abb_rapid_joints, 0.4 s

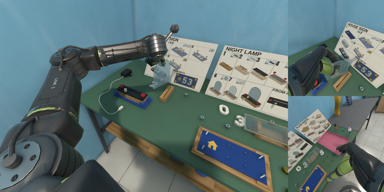R joints 77 114 -36 138 -82 76 -65, 323 -363 1107, 55 52 -65, 47 -84 -27, 96, tips 15 -12 123, 21 106 124, 4 106 125, -13 107 122, -28 104 102. L joints 97 57 -89 99 46 -84 128, 612 355 1000, 59 -18 -79, -29 -96 0, 0, tips 16 -39 124, 24 -53 125, 8 -52 125, -10 -43 56, -22 -41 51. Torso joints 328. Base. Head 39 41. Camera 86 52 1305, 58 47 -66, 63 -78 0
T_ROB_R: MoveAbsJ [77.3,114.4,-35.8,137.8,-82.1,75.9,-65.1], vmax, fine, tool0;
T_ROB_R: g_MoveTo 96.0;
T_ROB_R: Set_thumb [14.9,-12.0,123.1];
T_ROB_R: Set_index [21.1,105.6,124.2];
T_ROB_R: Set_middle [3.9,106.3,125.3];
T_ROB_R: Set_ring [-12.6,106.7,121.6];
T_ROB_R: Set_little [-28.2,104.4,102.2];
T_ROB_L: MoveAbsJ [97.1,57.2,-88.6,99.2,45.6,-83.7,128.2], vmax, fine, tool0;
T_ROB_L: g_MoveTo 0.0;
T_ROB_L: Set_thumb [15.8,-38.6,124.2];
T_ROB_L: Set_index [24.1,-52.6,125.0];
T_ROB_L: Set_middle [8.4,-51.8,125.1];
T_ROB_L: Set_ring [-10.1,-42.5,55.6];
T_ROB_L: Set_little [-21.8,-41.5,50.8];
Set_torso [328.0];
Set_base [0.0,0.0,0.0];
Set_head [38.8,41.3];

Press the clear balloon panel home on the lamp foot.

T_ROB_L: MoveAbsJ [97.4,70.0,-85.4,102.7,54.9,-68.4,107.2], vmax, fine, tool0;
T_ROB_L: Set_thumb [16.9,-58.7,116.1];
T_ROB_L: Set_index [21.4,-44.3,121.1];
T_ROB_L: Set_middle [5.5,-41.1,119.2];
T_ROB_L: Set_ring [-10.2,-43.1,55.4];
T_ROB_L: Set_little [-21.3,-41.4,50.8];
Set_base [0.0,0.2,0.0];
